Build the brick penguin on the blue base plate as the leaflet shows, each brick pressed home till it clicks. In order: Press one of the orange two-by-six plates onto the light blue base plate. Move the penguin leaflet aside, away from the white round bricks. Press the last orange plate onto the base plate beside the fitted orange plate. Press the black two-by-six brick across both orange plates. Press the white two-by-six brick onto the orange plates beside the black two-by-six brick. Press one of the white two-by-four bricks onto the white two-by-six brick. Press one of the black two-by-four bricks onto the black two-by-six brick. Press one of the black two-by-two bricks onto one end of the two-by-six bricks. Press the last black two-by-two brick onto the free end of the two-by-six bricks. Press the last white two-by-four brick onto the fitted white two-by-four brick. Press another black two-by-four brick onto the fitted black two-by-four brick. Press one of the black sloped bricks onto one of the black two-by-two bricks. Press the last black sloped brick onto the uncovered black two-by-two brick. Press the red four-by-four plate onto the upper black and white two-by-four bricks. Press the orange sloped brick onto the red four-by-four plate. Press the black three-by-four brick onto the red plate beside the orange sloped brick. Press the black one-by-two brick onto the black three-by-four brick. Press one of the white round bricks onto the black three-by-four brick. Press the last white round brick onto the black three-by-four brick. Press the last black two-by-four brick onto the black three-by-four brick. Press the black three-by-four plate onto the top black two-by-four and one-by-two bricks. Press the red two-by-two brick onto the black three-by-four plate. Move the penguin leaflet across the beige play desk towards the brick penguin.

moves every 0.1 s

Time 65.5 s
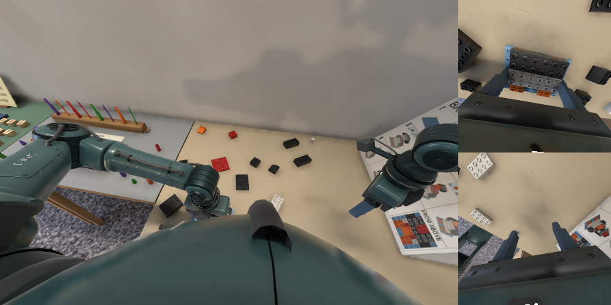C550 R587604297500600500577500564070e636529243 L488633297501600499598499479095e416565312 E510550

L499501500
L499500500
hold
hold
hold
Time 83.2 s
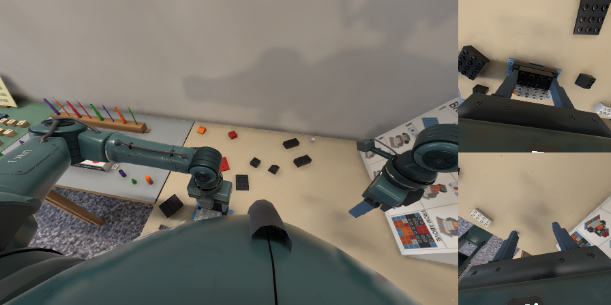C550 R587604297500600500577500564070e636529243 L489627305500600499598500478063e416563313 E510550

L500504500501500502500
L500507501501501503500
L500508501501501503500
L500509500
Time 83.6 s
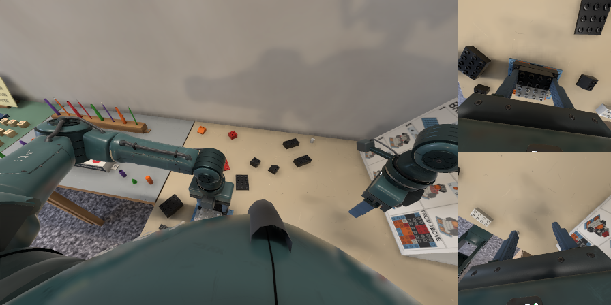C550 R587604297500600500577500564070e636529243 L489628305496600501597504478063e418563314 E510550

L500509500499500496500
L500508500498500491500
L500508500499500493500
L500508500
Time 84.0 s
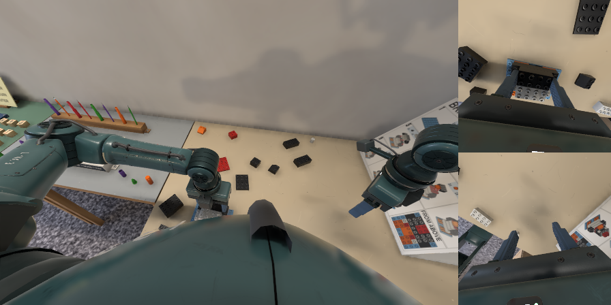C550 R587604297500600500577500564070e636529243 L489629305503600499597497478063e414563312 E510550

L500508500500500500500
L499508500500500502500
hold
L499507500500500502500
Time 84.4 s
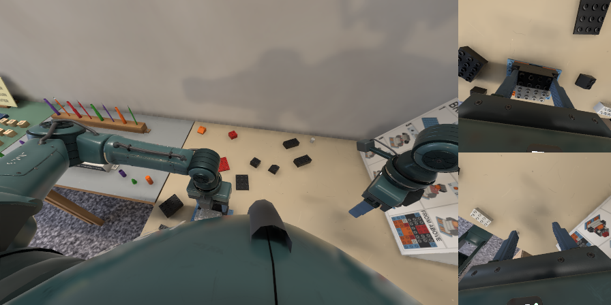C550 R587604297500600500577500564070e636529243 L489629305502600499597498478063e415564312 E510550

L499504500
L499501500
hold
hold
L500500500500500501510
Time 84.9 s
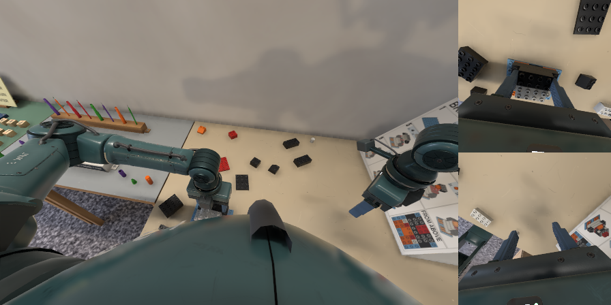C550 R587604296500600500577500564070e636529243 L489629305501600500597498478063e415564312 E510550

L500498500500500501508
L500488500
L500478500e500487505
L500483500
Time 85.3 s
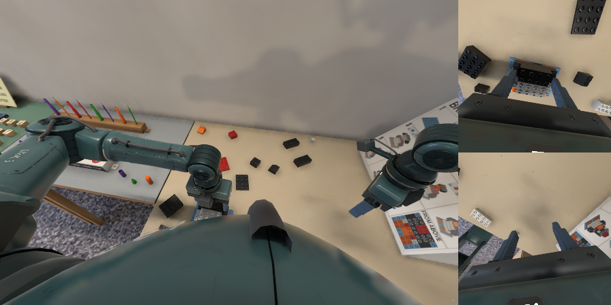C550 R587604296500600500577500564070e636529243 L489624304501600500597499478071e415561313 E510550

L500493500
hold
L500500500500500500467
hold
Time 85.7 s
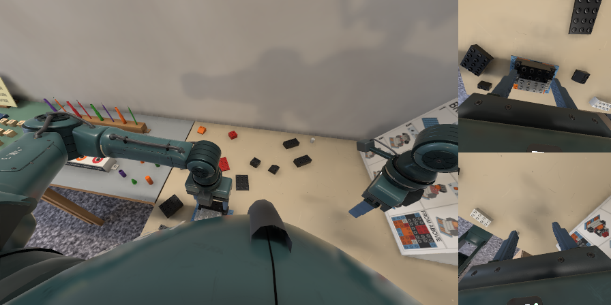C550 R587604296500600500577500564070e636529243 L489622304501600500597499478071e415560313 E510550

hold
hold
hold
hold
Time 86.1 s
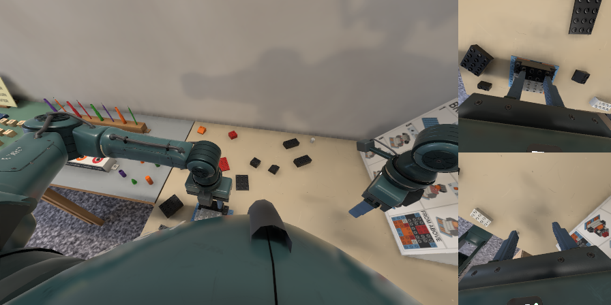C550 R587604296500600500577500564070e636529243 L489622304501600500597499478038e415560313 E510550

L500501500
L500505501
L500510501500500501500
L500514501
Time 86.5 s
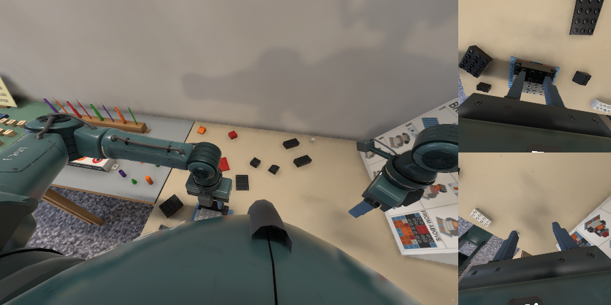C550 R587604296500600500577500564070e636529243 L489624305500600500597500478038e416561313 E510550

L500516500
L499517500
L499516500
L499511500
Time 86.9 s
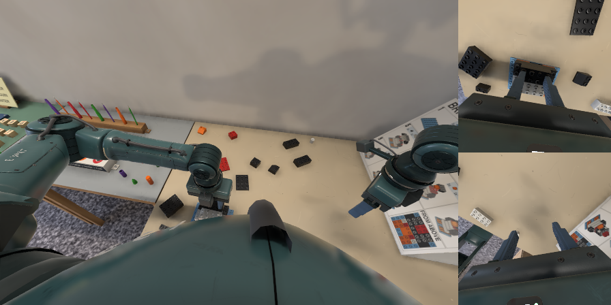C550 R587604297500600501577500564070e636530243 L489625305500600500597500478038e416562314 E510550

L499505500
L500504500
hold
hold
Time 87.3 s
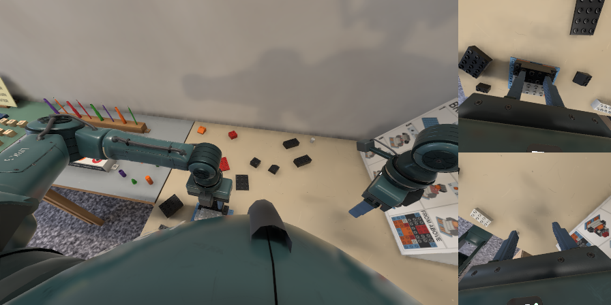C550 R587604297500600500577500564070e636529243 L489624305500600500597500478038e416561313 E510550

hold
L500492500
L498482502500501500500
L492480512500505500500
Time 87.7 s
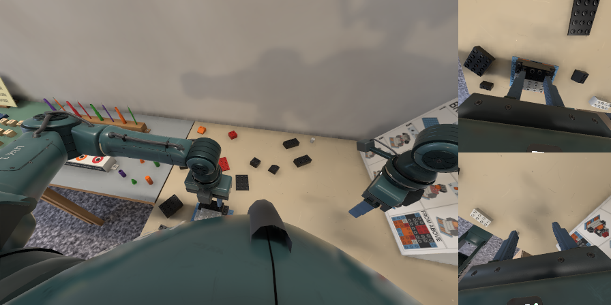C550 R587604296500600500577500564070e636529243 L489621305500600500597500477038e415560313 E510550

L484486524500510500511
L477496535500519500500
L472504542500526500500
L469508544500532500500e481485492
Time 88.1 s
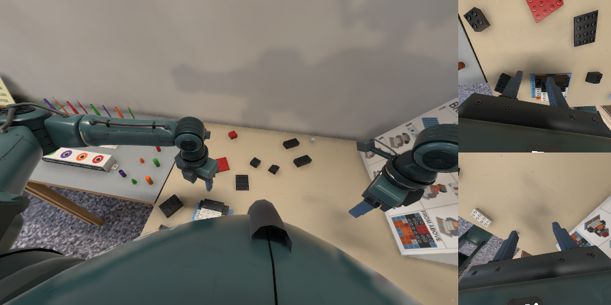C550 R587604296500600500577500564070e636529243 L479619321500600500586500449049e407554311 E510550

L470509545500535500500
L470509544500537500500
L470510543500536500500
L470511544501532500500
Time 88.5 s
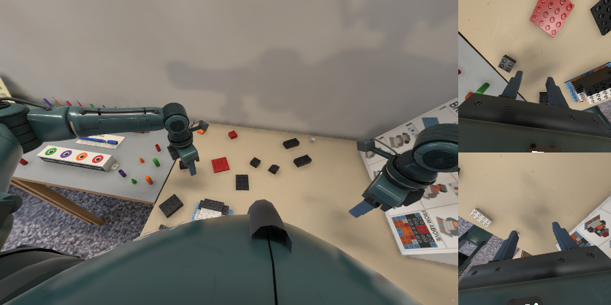C550 R587604296500600500577500564070e636529243 L466623339499600499549500413049e401550308 E510550

L472513541501528500500
L478515532501519500500
L486515521500510500500
L494510510
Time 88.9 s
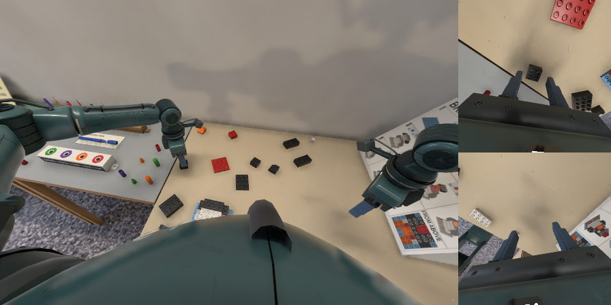C550 R587604296500600500577500564070e636529243 L458629352499600499528500404049e402551308 E510550

hold
L500500500501500500500
hold
L500501500
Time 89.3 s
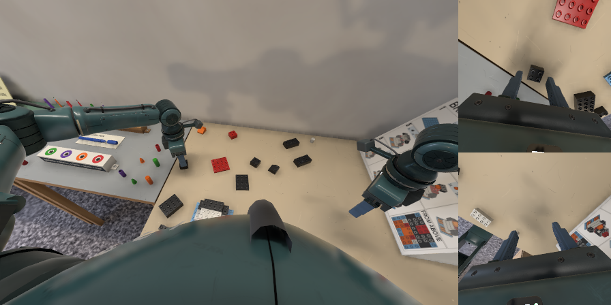C550 R587604296500600500577500564070e636529243 L457629352500600500527500404049e402551308 E510550

L502505499500504500500
L502511498500508500500
L501515499500506500500
L500515500
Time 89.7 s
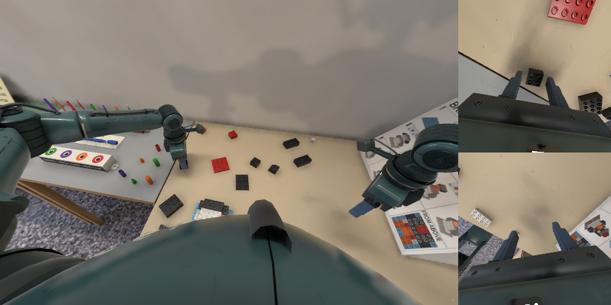C550 R587604296500600500577500564070e636529243 L458634351500600500520500402049e403553308 E510550

L500511500
L500507500
hold
hold
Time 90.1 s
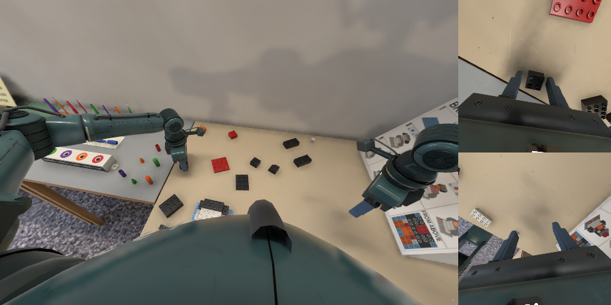C550 R587604296500600500577500564070e636529243 L458636351500600500520500402049e404554309 E510550

L500500500500500500460
L500500500500500500460
L500500500500500500460
L500500500500500500463
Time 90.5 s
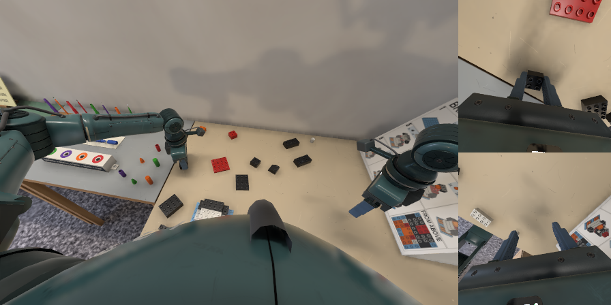C550 R587604296500600500577500564070e636529243 L458636351500600500520500402031e404554309 E510550

hold
hold
L500499500
L500495500
L500490500e498492501
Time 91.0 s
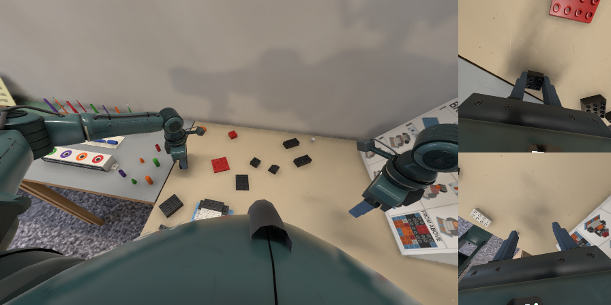C550 R587604296500600500577500564070e636529243 L458635351500600500520500402031e403554308 E510550

L500483500
L500480500
L500486500
hold
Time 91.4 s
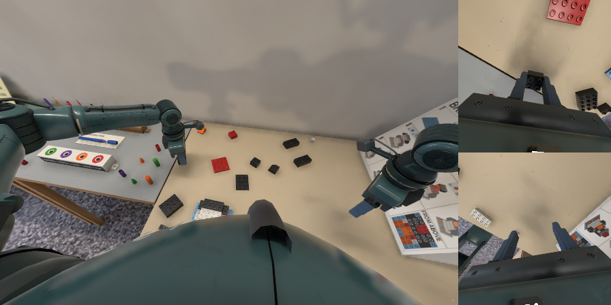C550 R587604296500600500577500564070e636529243 L458629351500600500520500402031e402550309 E510550

hold
hold
L506492485
L512484470
L517482458
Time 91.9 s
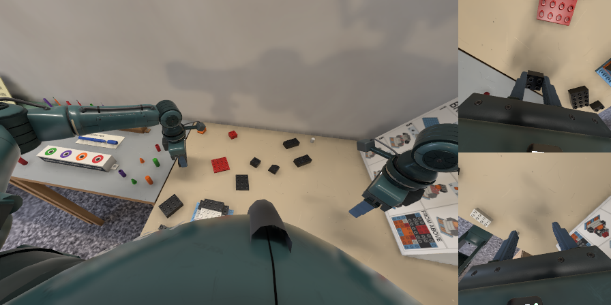C550 R587604296500600500577500564070e636529243 L461625345500600501520501402031e400549307 E510550

L520485450499502500500
L522488446499509500500
L522489445499516500500e504497503
L522490444499524500500
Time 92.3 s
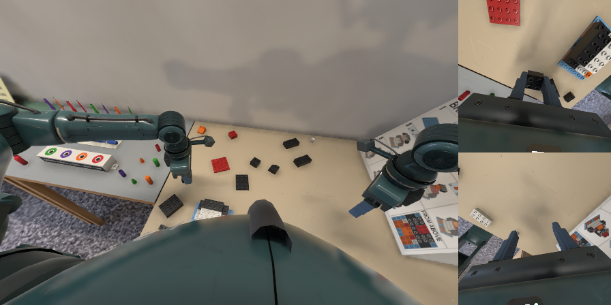C550 R587604296500600500577500564070e636529243 L470620323500600500508500400031e399548307 E510550

L521491447500527500500
L518499456500521500500
L513506470499512500500
L507508484499505500500
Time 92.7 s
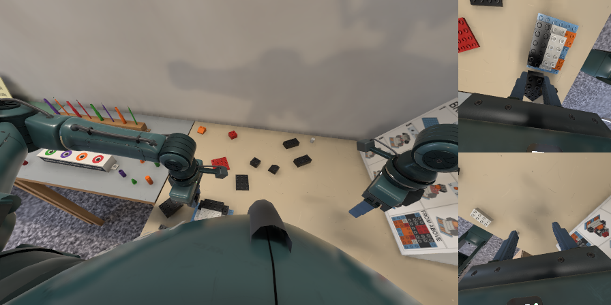C550 R587604296500600500577500564070e636529243 L477619305500600500478500402031e404551310 E510550

L502506495
hold
hold
hold
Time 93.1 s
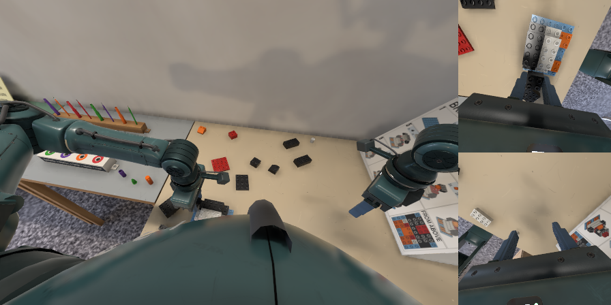C550 R587604296500600500577500564070e636529243 L477620303500600500477500403031e404552310 E510550

L500508499
L501516499
L502517499501500500500
L502512500
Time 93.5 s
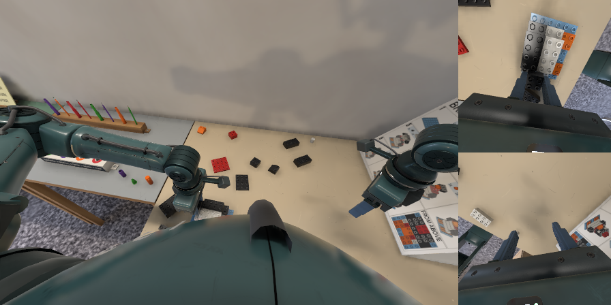C550 R587604296500600500577500564070e636529243 L478625303500600500478500403031e405554310 E510550

L501508499
L500506500
hold
hold
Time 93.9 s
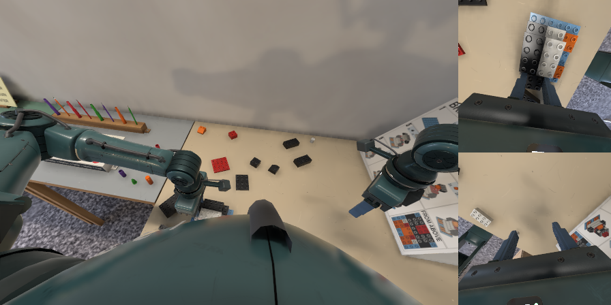C550 R587604296500600500577500564070e636529243 L478627303500600501477501403031e406556310 E510550

L500504500
L500507500
L500507500499500500500
L500505500
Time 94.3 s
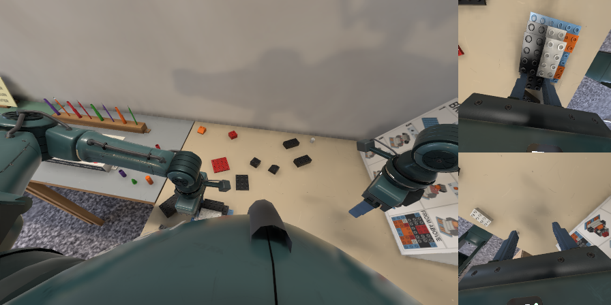C550 R587604297500600500577500564070e636529243 L478628303500600500477500403031e406556310 E510550

L500504500
L500502500
hold
hold
L500501500500500500510
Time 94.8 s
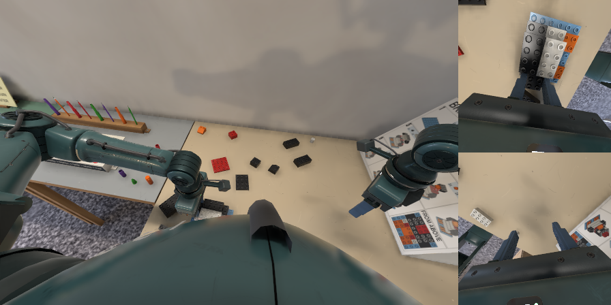C550 R587604296500600500577500564070e636529243 L478628303500600500477500403031e406556310 E510550

L500500500500500500508
hold
hold
hold
hold
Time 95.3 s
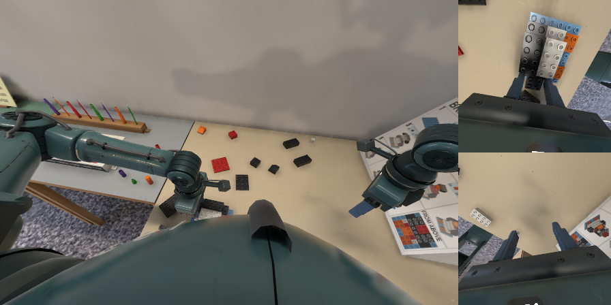C550 R587604296500600500577500564070e636529243 L478628303500600500477500403039e406556310 E510550

L500488500
L502478502500499500500
L513480513500495500500e511489510
L526488526501489500510
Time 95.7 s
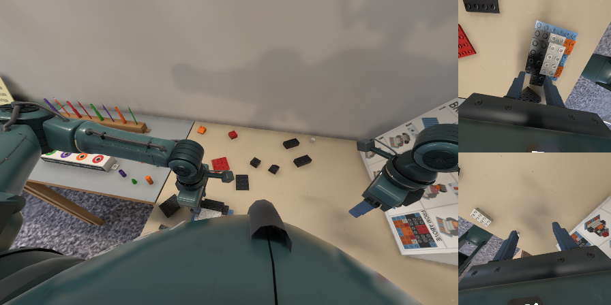C550 R587604297500600500577500564070e636529243 L482621307500600501482501402039e407553311 E510550

L537496537500479500500
L543502543499471500500
L545505545499466500500
L546505545500463500500
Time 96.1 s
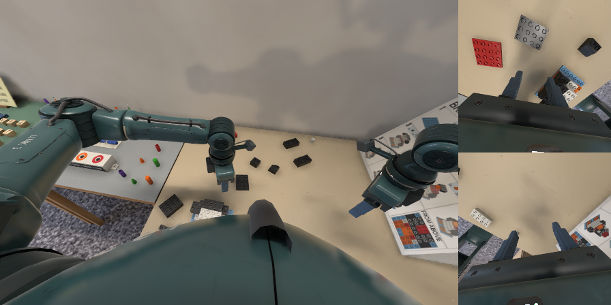C550 R587604296500600500577500564070e636529243 L497622322499600500518500402049e424555318 E510550

L546505545501461500500
L546506545501462500500e553504507
L545508545501465500500
L543509543501470500500
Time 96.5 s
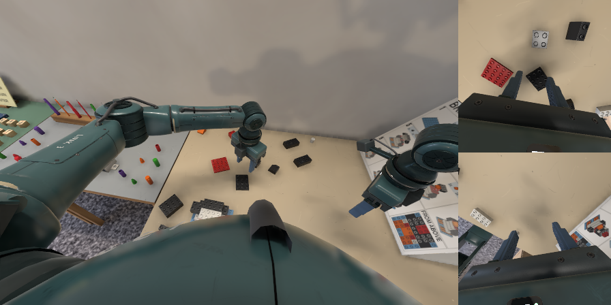C550 R587604296500600500577500564070e636529243 L519625344499600499571500429049e446558321 E510550

L534512535501480499500
L524515525501489499500
L512511514
hold
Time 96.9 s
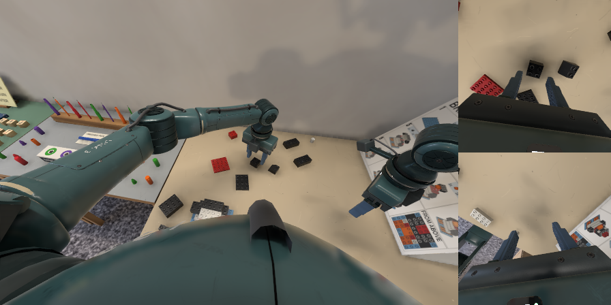C550 R587604296500600500577500564070e636529243 L528629353500600499581500441049e463560319 E510550

hold
L499501501
hold
hold
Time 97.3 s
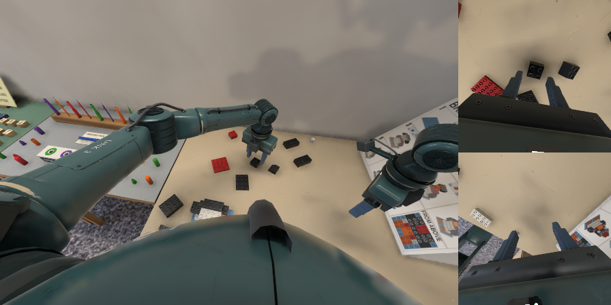C550 R587604296500600500577500564070e636529243 L528629353500600500580500440049e463560319 E510550

L499505501500503500500
L499511501500505500500
L500514501500504500500
L501514500
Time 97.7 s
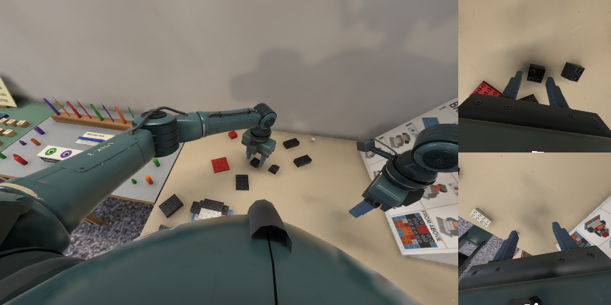C550 R587604296500600500577500564070e636529243 L527634354500600500577500436049e464562318 E510550

L500511500
L500507500
hold
hold
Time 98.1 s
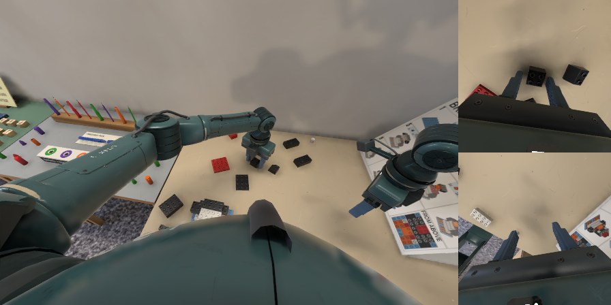C550 R587604296500600500577500564070e636529243 L527636353500600500577500436049e465563317 E510550

hold
L500500500500500500460
L500500500500500500460
L500500500500500500460
L500500500500500500461
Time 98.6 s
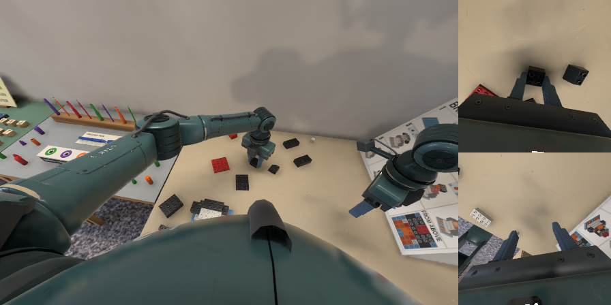C550 R587604296500600500577500564070e636529243 L527636353500600500577500436031e465563317 E510550

hold
hold
L500497500
L500493500
L500487500
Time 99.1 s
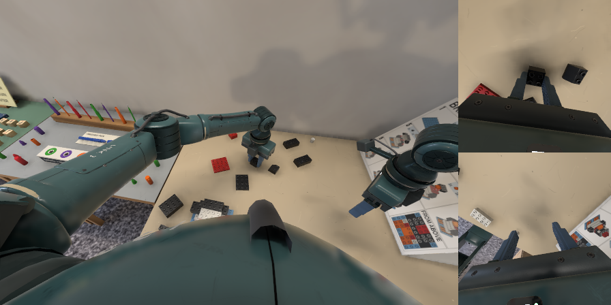C550 R587604296500600500577500564070e636529243 L527635353500600500577500436031e464563317 E510550

L500481500
L500482500
L500490500
hold
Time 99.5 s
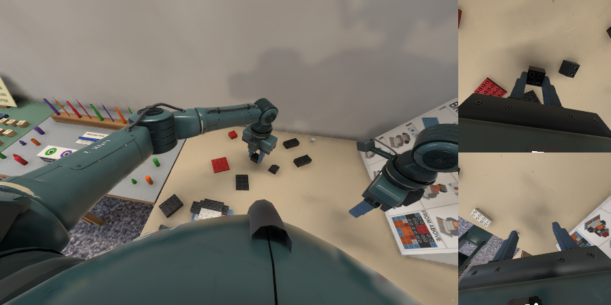C550 R587604296500600500577500564070e636529243 L527629353500600500577500436031e463560319 E510550

hold
L493493488500505500500e485494505
L486485473500511500500
L480484460500520500500
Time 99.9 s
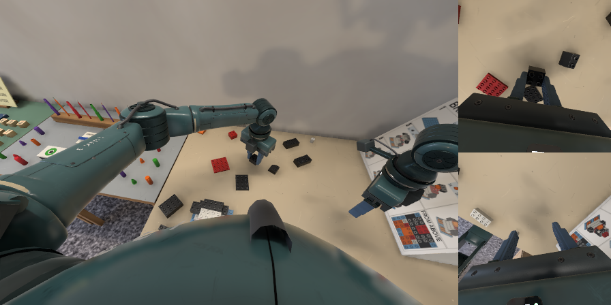C550 R587604296500600500577500564070e636529243 L525626348500600500572500431031e456558321 E510550

L476487452500528500500
L474489449499534501500
L473489449499537501500e467492501
L474490449499538501500e471492500
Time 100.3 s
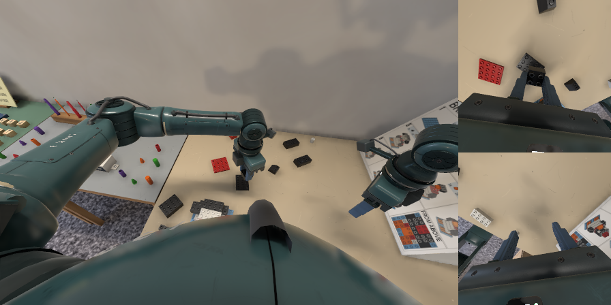C550 R587604296500600500577500564070e636529243 L516621330500600500540501409031e441556322 E510550

L474491448499536500500e474492499
L474492447499533500500
L475494450499529500500
L479501460499520501500
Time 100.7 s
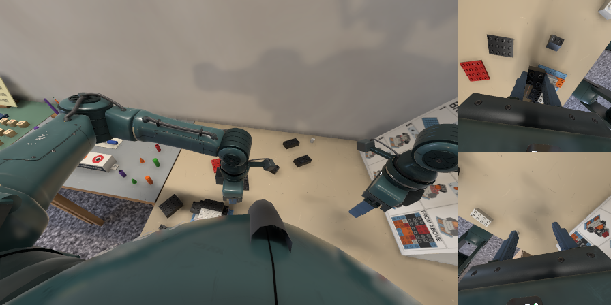C550 R587604296500600500577500564070e636529243 L504617306500600500487500401031e431554321 E510550

L485507472499511501500
L493508485
L498506495
hold
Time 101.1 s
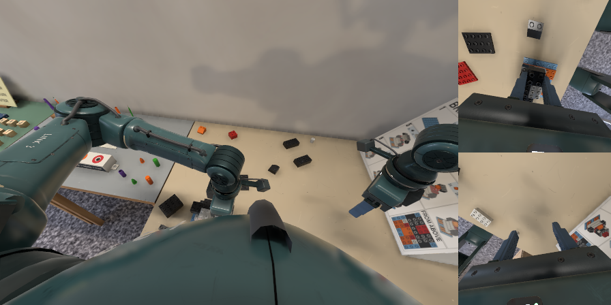C550 R587604296500600500577500564070e636529243 L500620298499600499477499403031e429556320 E510550

hold
L500500500
hold
L500502500
L499509500
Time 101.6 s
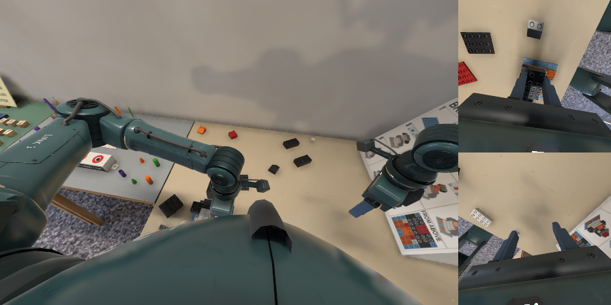C550 R587604296500600500577500564070e636529243 L500620298499600499477499403031e429556320 E510550

L499517501
L498517501
L498512501500500501500
L498508501
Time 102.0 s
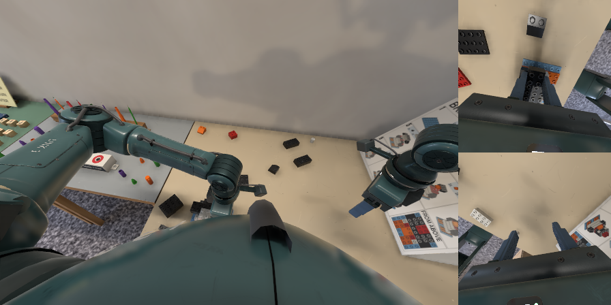C550 R587604296500600500577500564070e636529243 L499627299499600499478499403031e429559319 E510550

L500506500
hold
hold
L500505500500500499500
L500508500500499499500
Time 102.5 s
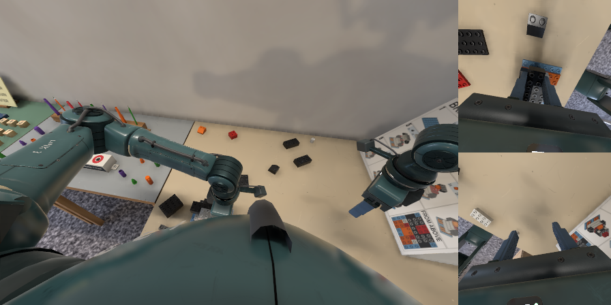C550 R587604296500600500577500564070e636529243 L499628299499600499478499403031e429560318 E510550

hold
hold
L500504501
L500503501
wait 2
L500502500500500500510
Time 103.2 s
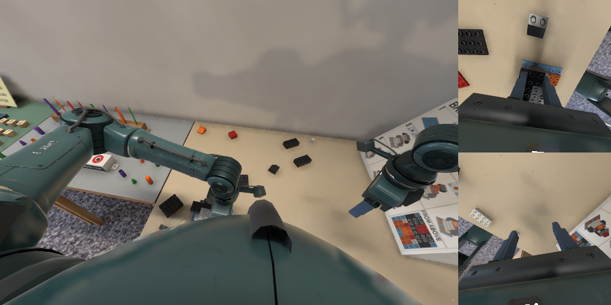C550 R587604297500600500577500564070e636529243 L499628299499600499478499402031e428560318 E510550

L500501500500500500508
hold
hold
hold
